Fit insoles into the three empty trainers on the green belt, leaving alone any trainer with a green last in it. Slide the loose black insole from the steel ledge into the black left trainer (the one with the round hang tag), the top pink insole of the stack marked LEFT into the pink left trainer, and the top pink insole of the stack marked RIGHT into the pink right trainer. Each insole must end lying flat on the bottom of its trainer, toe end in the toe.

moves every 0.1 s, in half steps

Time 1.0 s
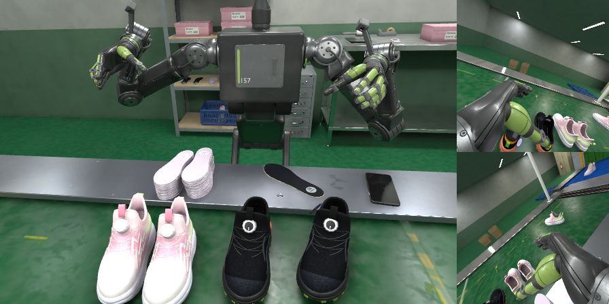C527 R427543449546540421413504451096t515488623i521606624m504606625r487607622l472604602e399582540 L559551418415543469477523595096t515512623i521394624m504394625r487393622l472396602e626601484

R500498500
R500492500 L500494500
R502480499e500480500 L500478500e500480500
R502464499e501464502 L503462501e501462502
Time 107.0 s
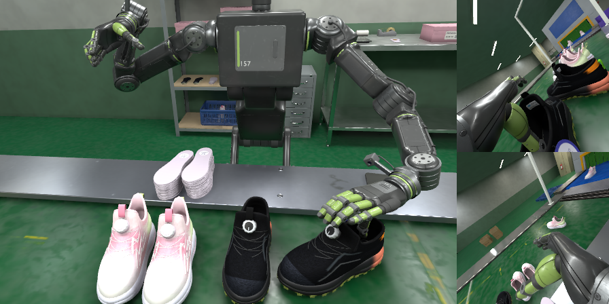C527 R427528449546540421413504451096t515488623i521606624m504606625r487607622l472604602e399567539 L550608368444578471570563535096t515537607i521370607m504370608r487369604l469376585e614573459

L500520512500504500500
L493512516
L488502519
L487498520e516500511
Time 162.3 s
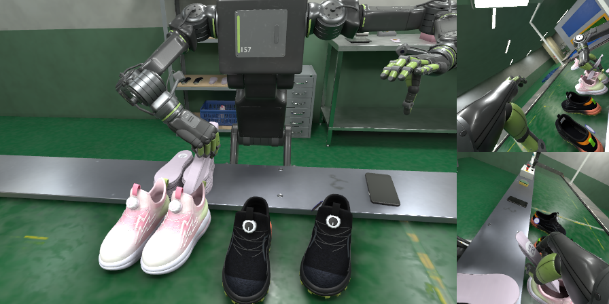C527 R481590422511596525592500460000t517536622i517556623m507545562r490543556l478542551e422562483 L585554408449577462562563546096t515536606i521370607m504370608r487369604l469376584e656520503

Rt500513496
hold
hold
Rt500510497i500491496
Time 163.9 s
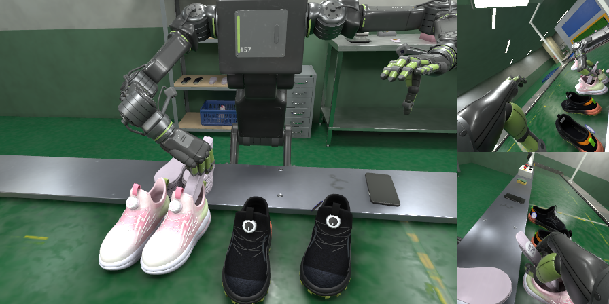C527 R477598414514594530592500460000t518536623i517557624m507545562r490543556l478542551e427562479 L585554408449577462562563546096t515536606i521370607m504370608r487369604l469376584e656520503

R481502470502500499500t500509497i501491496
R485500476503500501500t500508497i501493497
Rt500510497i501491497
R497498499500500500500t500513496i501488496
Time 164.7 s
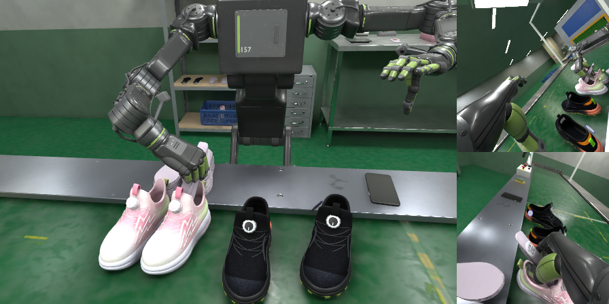C527 R475599409514594532592500460000t518537622i516556623m507545562r490543556l478542551e431559474 L585553408449577462562563546096t515536606i521370607m504370608r487369604l469376584e656520503

R487520480498500501500
R487528480495500503500
R488530481489500505500t500510497
R485532484484500508500
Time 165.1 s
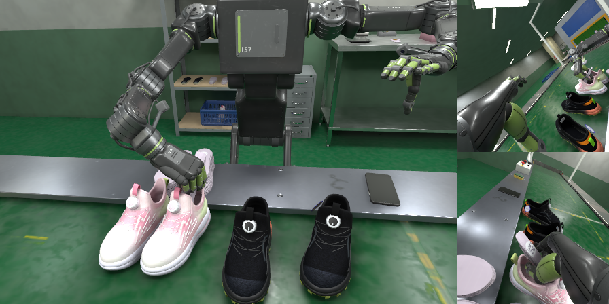C527 R474603404511596525592499461000t518537622i517556623m507545562r490543556l479542549e434558472 L585553408449577462562563546096t515536606i521370607m504370608r487369604l469376584e656520503

R484530489485500507500t500513496i502486495
R482524495495502503500t500515494i502485493
Rt501516494
R488514500t500514495i502487495
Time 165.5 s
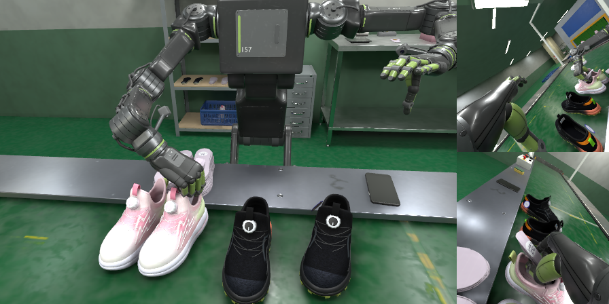C527 R472606402508598518592500461000t518539621i517553622m507545562r490543556l479542550e433560473 L585554408449577462562563546096t515536606i521370607m504370608r487369604l469376584e656521502

Rt500513495i502488495
Rt500514495i502487495
Rt500515495i503485494
Rt500513496i502487495
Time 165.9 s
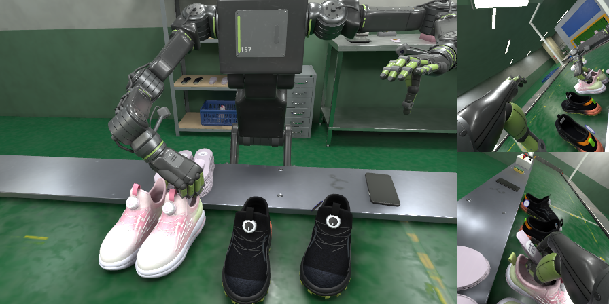C527 R472606402508598519592500461000t518540621i518552622m507545562r490543556l479542550e433560473 L584554408449577462562563546096t515536606i521370607m504370608r487369604l469376584e656521502

Rt500512496i502488495
R496504505t499509497i500492497
Rt500508498i501493498
R496496505500502500500t500503499i500497499
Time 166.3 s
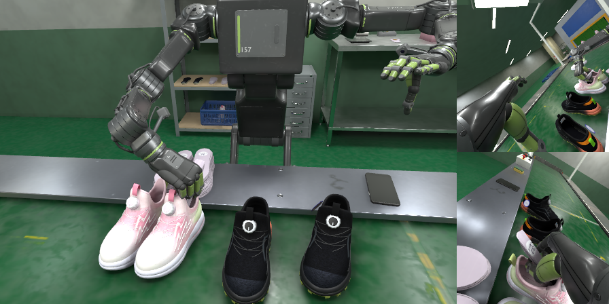C527 R471606402508598519592500461000t518538622i517554623m507545562r490543556l478542550e433560473 L585554408449577462562563546096t515536606i521370607m504370608r487369604l469376584e656520502

R499488506497504502500t500500499i500499500
R500486507496506500500t500499499i500500499
R500488507496504500500t500504498i501496498
R500494507t500505499i501496498m500500499
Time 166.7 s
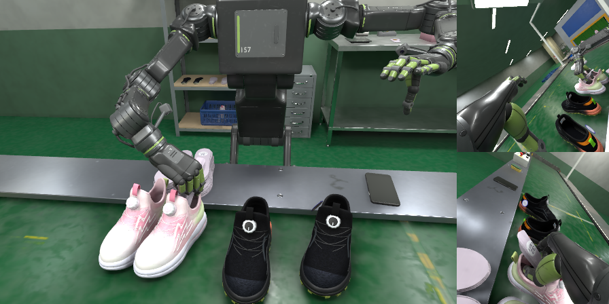C527 R471604403507598516591500458009t518529623i516561624m507545563r490543556l478542550e430561476 L585553408449577462562563546096t515536606i521370607m504370608r487369604l469376584e656520503

Rt499499499i500503499m500500502r500499502l501500501
R499498503500502500500t497483501i499520501m500498505r500498503l501498503
Rt496475500i499529500m500499509r500498506l500499504
Rt497474500i500523500m499500509r500500504l501498506
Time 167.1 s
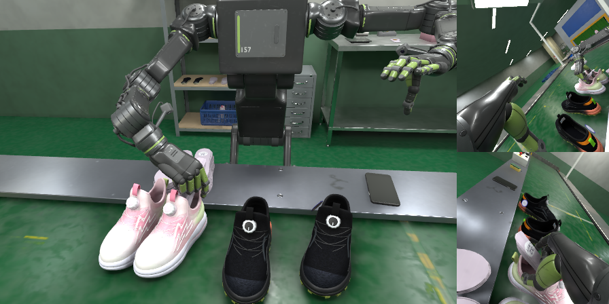C527 R472604403507598516590500457037t515511624i515584625m507543569r490541561l478540554e430561476 L585554408449577462562563546096t515536606i521370607m504370608r487369604l469376584e656520503

Rt499490500i500509500m500500504r500499503l500499505
Rt500500501i500499501m500500504r500500502l500500503
Rm500500504r500500502l500500502
Rm500500505r500500502
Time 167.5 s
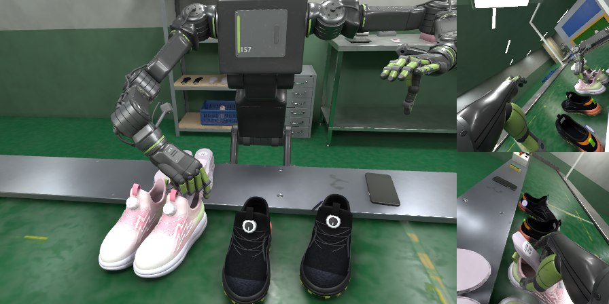C527 R472604403507598516590500457043t515507625i515586626m506543575r490541564l478540558e430561476 L585553408449577462562563546096t515536606i521370607m504370608r487369604l469376584e656520503

Rt500501500r500500502
Rl500500501
Rm499501501r500499501
R499498503r500499501
R499482506496504500500
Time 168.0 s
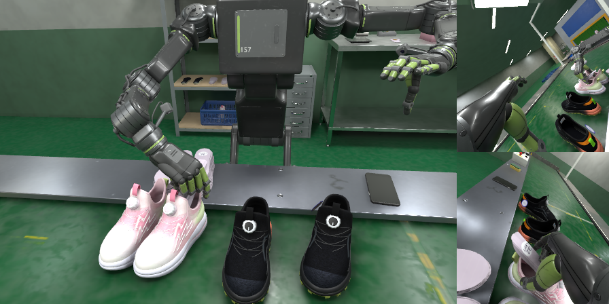C527 R472604403507598516590500457042t515507625i515586626m506544576r490540566l478539559e430561476 L585554408449577462562563546096t515536606i521370607m504370608r487369604l469376584e656520503

R500464512492508503500m500500499
R507456526490506504500
R515458538493502504500m501499498
R518460543493500504500
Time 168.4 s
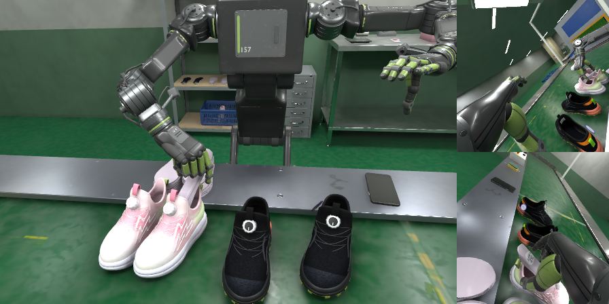C527 R474595409504599509589500454042t515507625i515586626m506543575r490540566l478539559e424561481 L585553408449577462562563546096t515536606i521370607m504370608r487369604l469376584e656520503

R522460546492500503500t500503500i499497500e471496525
R528464560489500505500t500511500i499489500e466496533
R534468573487500506500i500489500
R524478553490500504500t500501500i500499500
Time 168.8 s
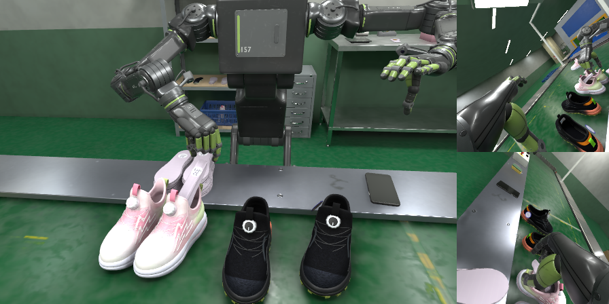C527 R480588422501600500588500453028t515517625i515576626m506543575r490540566l478539559e417561489 L585553408449577462562563546096t515536606i521370607m504370608r487369604l469376584e656520503

R508492521t501511498i502489498m500500498r500500499l501500499
Rt500502500i500498500m500501500r500500501l501500500
Rt500506500i500493500
Rt500509501i500490501m500500501r500500501
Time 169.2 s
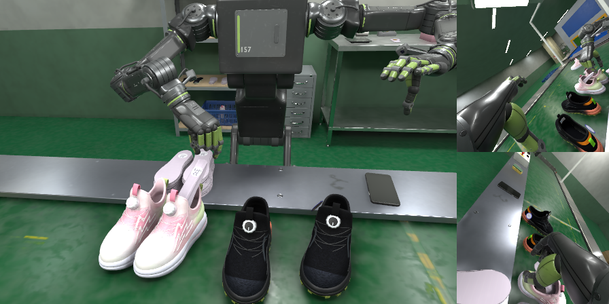C527 R481588422500600500588500453022t515521624i515571626m507544574r490540566l479539559e416561490 L585554408449577462562563546096t515536606i521370607m504370608r487369604l469376584e656520502

Rt500511500i500488500
Rt500511500i500493500
Rt500505500i500495500
Rt500504500
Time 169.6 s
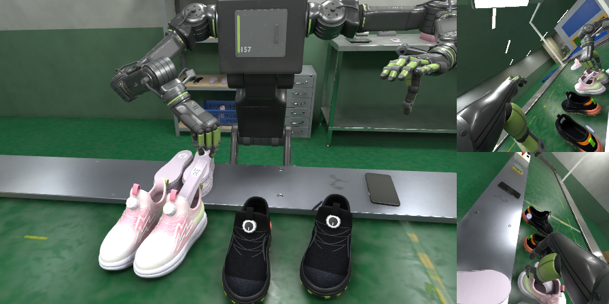C527 R481588422500600500588500453005t515532625i515561626m507543574r490540566l479539559e416561490 L585553408449577462562563546096t515536606i521370607m504370608r487369604l469376584e656520503

Rt500503499i501493499m500500499r500500499
R499498503t500502500i500499500m499500500
Ri500501500
hold
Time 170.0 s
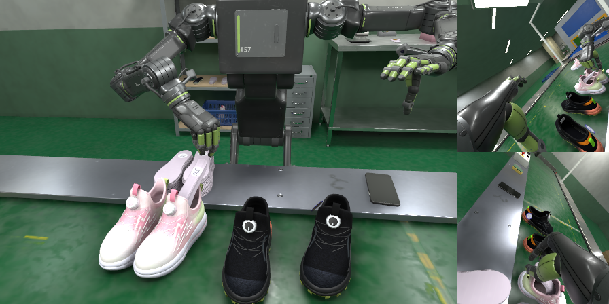C527 R481588422500600500588500453002t515534625i516558626m506543574r490540566l479539559e416561490 L585554408449577462562563546096t515536606i521370607m504370608r487369604l469376584e656520503

hold
R496506490500502500500
R496514479
R492516476500502500500
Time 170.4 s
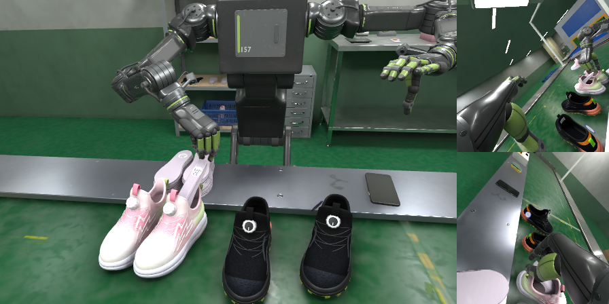C527 R480590419500600500588500453002t515534625i516559626m506544575r490540566l479539559e417562489 L585554408449577462562563546096t515536606i521370607m504370608r487369604l469376584e656520503

R488514481
R488512484
R488512484
R487512482m501500500
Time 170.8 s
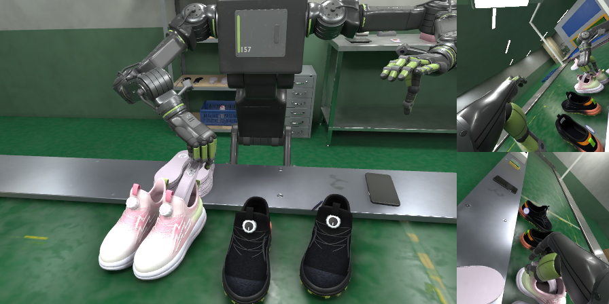C527 R478593415501600500588500452002t516534625i516559626m506544575r490540565l479539559e418562488 L585553408449577462562563546096t515536606i521370607m504370608r487369604l469376584e656520502

R488510484t499500499r500500501
R492506491t498500499r500500501
Ri500501499
R497500502t498500500
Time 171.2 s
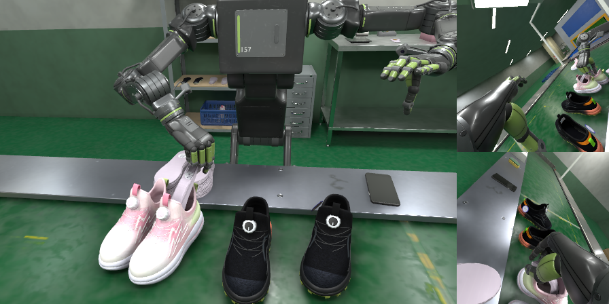C527 R477595413500600500588500452003t516534624i516559625m507544575r490540566l479539559e419562487 L585554408449577462562563546096t515536606i521370607m504370608r487369604l469376584e656520502

R497500502i499501499
Rt498493500i499508500
R503494508t498488500i498512500m499500499
R506488517502500499500t498487500i499513500
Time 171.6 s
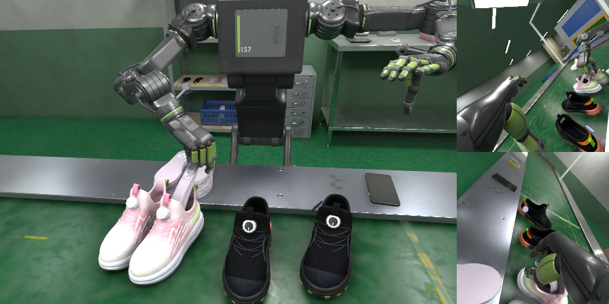C527 R478594414500600500588500452015t514526624i515568625m506544574r490540566l479539559e419562487 L585554408449577462562563546096t515536606i521370607m504370608r487369604l469376584e656520502

R510484524503500498500t500495500i500505500
R510484524503500498500t501500500i500499500
R512484523503500498500
R511486521t501493500i500506500m500500501
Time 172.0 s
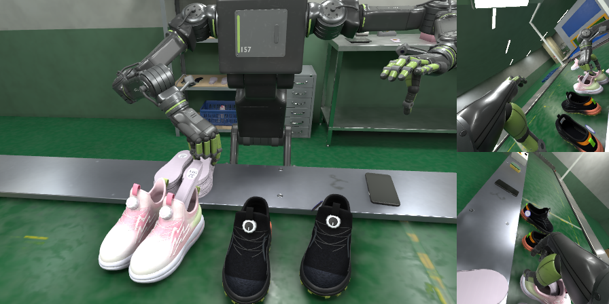C527 R480591418501600502588500452018t514523624i515570625m506543573r490540566l479539559e418562488 L585553408449577462562563546096t515536606i521370607m504370608r487369604l469376584e656520503

R504492514t501484500i500516500
hold
R499498503i500509500
hold
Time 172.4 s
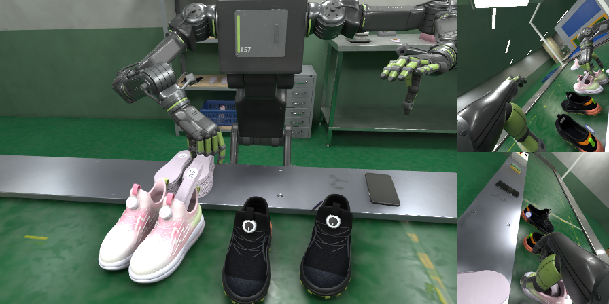C527 R481591420502600503588500452041t515508624i515586625m506544574r490540566l479539559e418562489 L585554408449577462562563546096t515536606i521370607m504370608r487369604l469376584e656520503

hold
hold
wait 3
R482500471510500494500
R467506443521498489500
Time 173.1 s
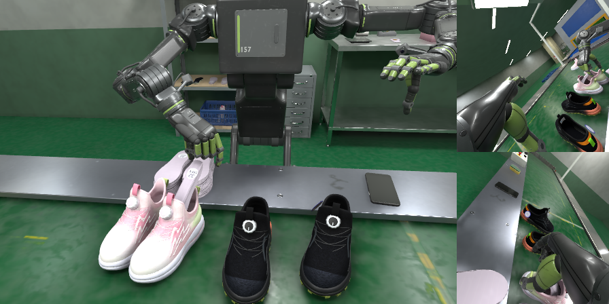C527 R478591416505600508588500452042t515507624i515586625m506544574r490540566l479539559e419562487 L585553408449577462562563546096t515536606i521370607m504370608r487369604l469376584e656520503

R461520430525498487500
R461534435521500489500
R474524459512500493500
R491508489503500498500
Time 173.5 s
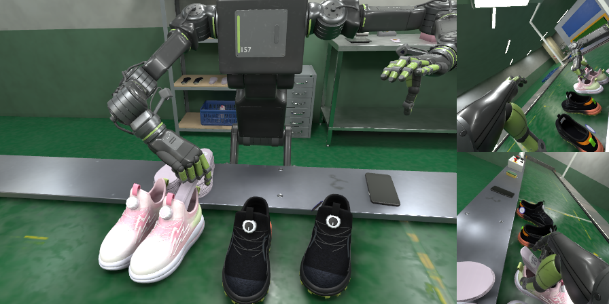C527 R473596405512597522588500453042t515507624i515586625m506544574r490540566l479539559e428558476 L585554408449577462562563546096t515536606i521370607m504370608r487369604l469376584e656520503

hold
R496498505
R496500500t500506500i500494500
R494516490
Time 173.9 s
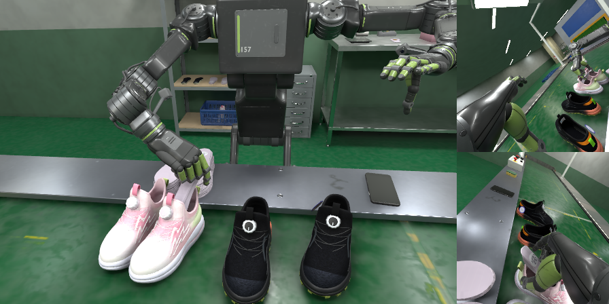C527 R472596405511597521588500453038t515510624i515583625m506544574r490540566l479539559e428558476 L585553408449577462562563546096t515536606i521370607m504370608r487369604l469376584e656520503

R490530480i500494500
R490524485t500503500i500497500
Rt500511499i501489499m500500497r500500498l500500498
R498498501t500501500i500497500m501500500r500500499l500499500
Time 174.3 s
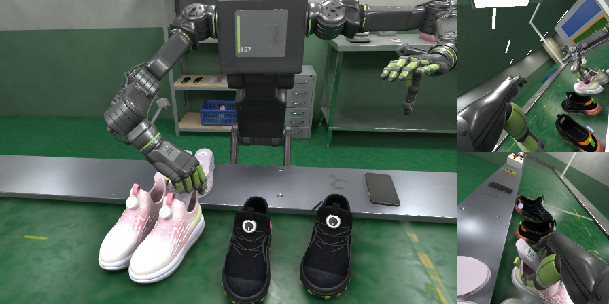C527 R471601402511597521588500453026t515518624i516574625m506544573r490540565l479539558e431558474 L585554408449577462562563546096t515536606i521370607m504370608r487369604l469376584e656520503

Rt501508499i501491499m500500498r500500498l500500499
Rt500506501i500494501m500500501r500500501l500500501
Rt500510501i500490501m500500501
Rt499509501i499491501
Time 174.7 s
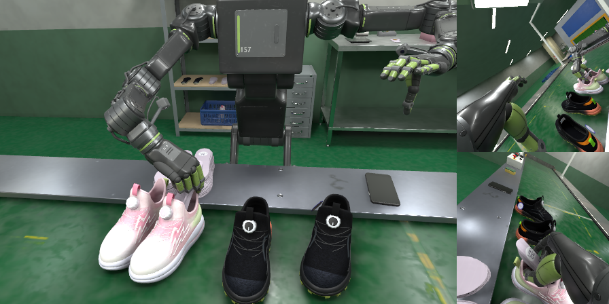C527 R471601402511597521588500453016t515525625i516567626m506543574r490540566l479539559e431558474 L585554408449577462562563546096t515536606i521370607m504370608r487369604l469376584e656520503

Rt500504500i500495500
Rt500507498i501492498
Rt501518494i503482493m500500497r500500498l500500498
Rt503528489i505473488r500500497
